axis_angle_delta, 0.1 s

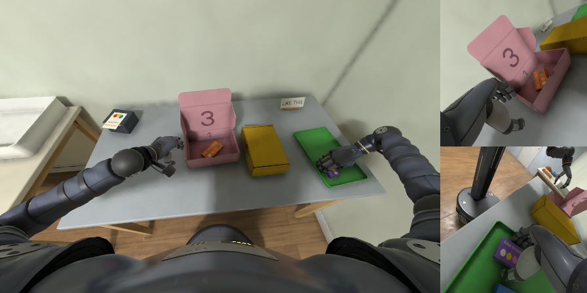R 424 -510 779, 0 0 -100, -22 98 0, 69, tips 14 5 125, 21 89 126, 4 89 125, -13 89 122, -27 91 108. L 435 175 887, 20 -7 -98, -92 33 -21, 52, tips 15 -13 125, 21 -81 125, 4 -81 125, -12 -81 122, -28 -83 109. Base. Head 0 55. Camera 122 0 1392, 57 0 -82, 0 -100 0

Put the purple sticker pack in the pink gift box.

right position: 0.0 0.0 -0.1; rotation: -0.28 -0.96 0.06 0.1; gripper: 6.8; thumb: 0.1 0.2 0.0; index: 0.0 -0.2 0.0; middle: 0.0 -0.2 0.0; ring: 0.0 -0.2 0.0; little: 0.0 -0.2 0.1
left thumb: 0.0 0.0 0.0; index: 0.1 0.0 0.0; middle: 0.0 0.0 0.0; ring: 0.0 0.0 0.0
